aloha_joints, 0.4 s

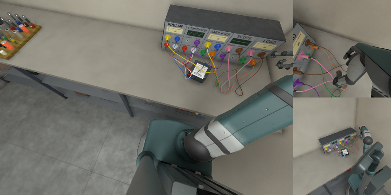R joints 37 28 77 61 77, 567 -340 1072, 40 43 -81, -21 -82 -54, 28, tips 16 17 106, 16 77 107, 6 43 74. Torso joints 591. Base. Camera -2 189 1520, 40 11 -91, 26 -96 0
[0.650, 0.496, 1.341, 1.061, 1.337, 0.29, 0.016, 0.017, 0.106, 0.016, 0.077, 0.107, 0.006, 0.043, 0.074, 0.591, 0.000, 0.000, 0.000]

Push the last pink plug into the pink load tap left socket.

done
